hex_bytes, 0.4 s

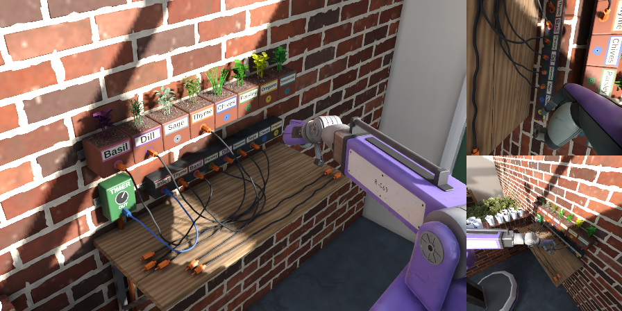R 209 718 1232, 33 64 70, -93 7 37, 6, tips 15 30 122, 15 66 123, 6 36 87, -9 32 78, -18 32 70. Base. Camera 878, 0 53 85, 100 0 0

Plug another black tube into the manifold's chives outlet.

991727929A63787A3EEEA800800800800800800800800800800800800800800800800800800
